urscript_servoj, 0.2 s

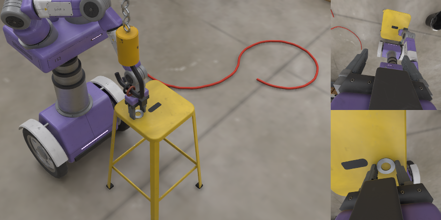R joints -39 85 -34 81 34 32 1, 477 22 662, 0 0 -100, -1 -100 0, 50. L joints -23 24 -14 61 -14 99 8, 470 187 1197, 0 0 -100, 0 -100 0, 94. Torso joints 179. Camera 1388 -785 2036, -45 49 -74, 72 69 2
servoj([-0.6776, 1.4772, -0.6005, 1.4174, 0.5945, 0.5548, 0.0101]) # right
rq_move(121) # right
servoj([-0.3943, 0.4155, -0.2400, 1.0663, -0.2512, 1.7245, 0.1402]) # left
rq_move(0) # left
set_torso([0.179])

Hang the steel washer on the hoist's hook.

servoj([-0.6861, 1.4591, -0.6033, 1.4327, 0.5907, 0.5595, 0.0110]) # right
rq_move(140) # right
servoj([-0.3948, 0.4144, -0.2399, 1.0673, -0.2515, 1.7245, 0.1405]) # left
